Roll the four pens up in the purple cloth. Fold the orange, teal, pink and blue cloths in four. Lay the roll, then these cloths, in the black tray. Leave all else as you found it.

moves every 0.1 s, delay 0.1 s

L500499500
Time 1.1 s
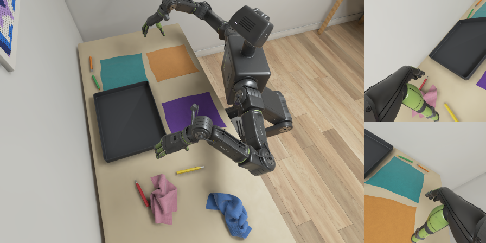C559 R453720540500600500400500495096t515488623i521606624m504606625r487607622l472604602e530709585 L489709344501600500600499504096t515512623i521394624m504394625r487393622l472396602e574701328

R500499500 B497503500
L501499501 B489512500
R502498500 B478524500
B469534500
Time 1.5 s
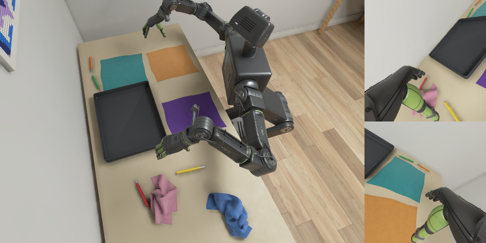C559 R455721538501600499400501495096t515488623i521606624m504606625r487607622l472604602e531709583 L491709343501600499600499504096t515512623i521394624m504394625r487393622l472396602e576701326

B463540500
B463541500
B466537500
B473529500
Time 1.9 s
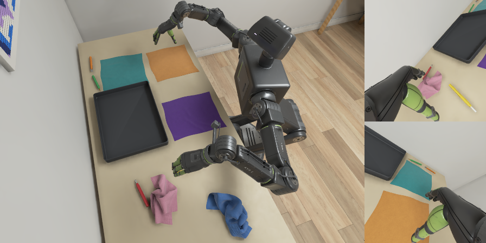C559 R473720520500600500400500495096t515488623i521606624m504606625r487607622l472604602e547709568 L509709324500600500600500504096t515512623i521394624m504394625r487393622l472396602e591702311

B482519500
B493508500
hold
hold
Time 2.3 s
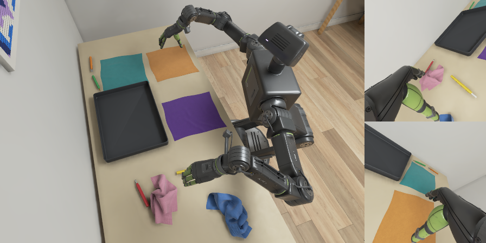C559 R479720514500600500400500495096t515488623i521606624m504606625r487607622l472604602e556709559 L516709318501600500600499504096t515512623i521394624m504394625r487393622l472396602e601701302

Lm500501500 B499501500
Li498500500m500515500r500508501l500501501
Li496500500m500547485r500538496l502520507
Li495500500m501555465r502563471l505552498
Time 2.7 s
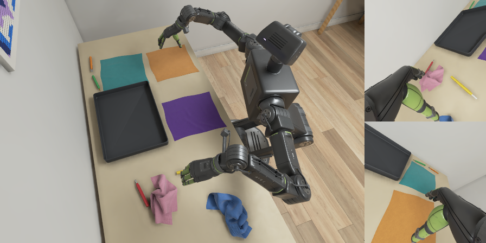C559 R479720514500600500400500495096t515488623i521606624m504606625r487607622l472604602e556709559 L516709318501600500600499504096t515512623i520394624m504403625r487398622l472397603e600701302

Lm502543453r502554450l507563471
Li498500500m502518464r503528451l505542452
Lr501505472
Lm501501494l500500482
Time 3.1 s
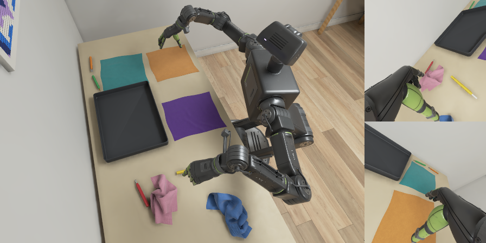C559 R479720514500600500400500495096t515488623i521606624m504606625r487607622l472604602e556709559 L516709318501600500600499504071t515512623i516396624m506456578r490460572l479462570e601702302

Lr500499497
L500501502500502500500t500497501i500503501r500500498l501500498
L499505504500506500500t500492502i500508502m500500498r500500497l501500497
L498510506500510500500t500496501i500504501m499500500r500500499l500499499
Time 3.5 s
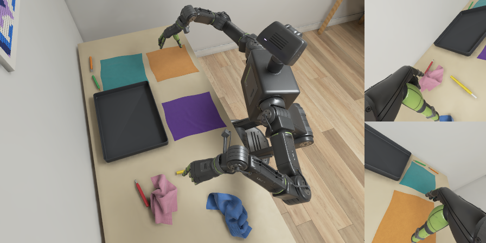C559 R479720514500600500400500495096t515488623i521606624m504606625r487607622l472604602e556709559 L516710319501600500600499501070t515511623i516396624m507456574r490460566l479461560e600702302

L497515508500514500500t500493502i500506502
L496518510500517500500t500486502i500514502m500500498r500500499l500499499
L496519510500518500500t500496501i500505501m501500500r500500501l501500500
L497518510500518500500t500490501i500511501m501500498r500500499l501500498
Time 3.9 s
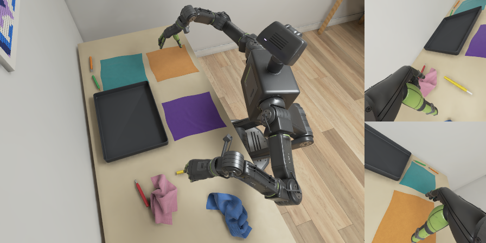C559 R479720514500600500400500495096t515488623i521606624m504606625r487607622l472604602e556709559 L514717322501600500598499479051t515499626i516409627m506456573r490460565l478460559e597710302

L497518511500518501500t500504498i500496498m500500502r500500501l500501501
L496518511500518501500t500498497i499500497r500500501
L496519510500517500500t500499496i500496498l500500501
L496518510500517500500t500494492i500503495
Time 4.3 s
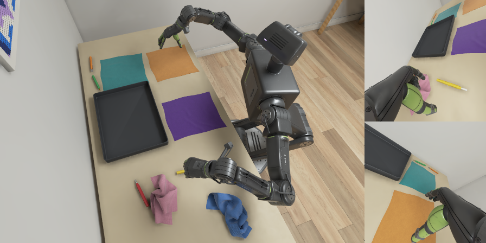C559 R479720514500600500400500495096t515488623i521606624m504606625r487607622l472604602e556709559 L512725327500600500589500453049t515497624i515410625m506456574r490460566l478461560e594718303

L496518511500518500500i500506493
L496518510500518500500t500497494i500506493
L497518510500518500500t500495491i500504492
L497518510500517500500t500494491i500504492
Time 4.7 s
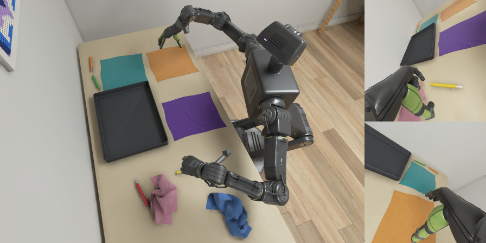C559 R479720514500600500400500495096t515488623i521606624m504606625r487607622l472604602e556709559 L511733331500600500573500431040t516491617i515416618m506456575r490460566l479461559e590722304

L496518511500517500500t500494492i500504493
L496518511500518500500t500495495i500504494
L497519511500518500500t501495497i501504496
L497519510500518500500t501496499i502510498
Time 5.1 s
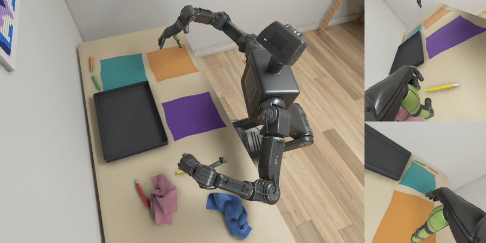C559 R479720514500600500400500495096t515488623i521606624m504606625r487607622l472604602e556709559 L509742336500600500552500414030t516484607i516421609m506456575r490460566l479461559e584728307

L497518510500518500500t501495500i501504500
L497516509500515500500i500505500
L498512507500512500500t500497500i500505500
L499507505500508501500
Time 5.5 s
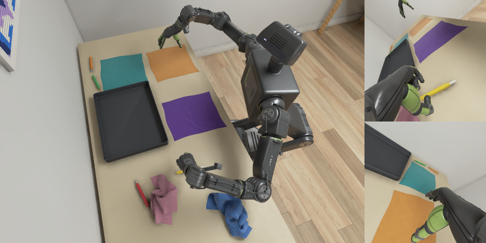C559 R479720514500600500400500495096t515488623i521606624m504606625r487607622l472604602e556709559 L507750340500600500529500404021t517478607i517428608m506456575r490460566l479461559e578733310

Lt500499500
L501500500500500500500t500497500i500501500
Li500501500
Lt500497499i501504499m500500498r500500499l500500499
Lt501498500i500500499m500500499r499500500l501500500
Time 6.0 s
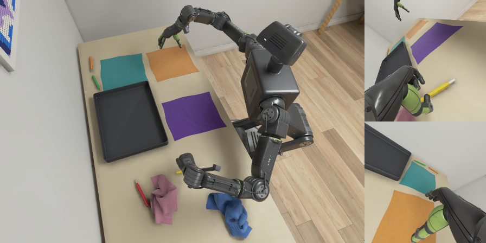C559 R479720514500600500400500495096t515488623i521606624m504606625r487607622l472604602e556709559 L507751340500600500525500403015t517475607i517433608m506456575r490460566l479461559e576734311

L501498501i500499500r500500501l500500501
Lm500500501r500500501l500500501
L501498500
hold
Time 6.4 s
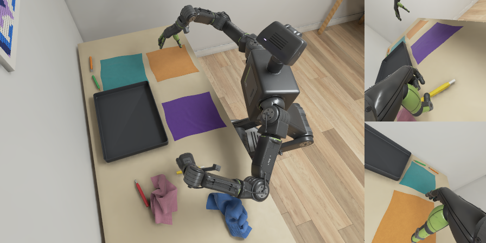C559 R479720514500600500400500495096t515488623i521606624m504606625r487607622l472604602e556709559 L507751341500600500525500403014t518473607i517432608m506456574r490460567l478461560e576734311

hold
hold
Le502495497
Le506486493
Le509479490
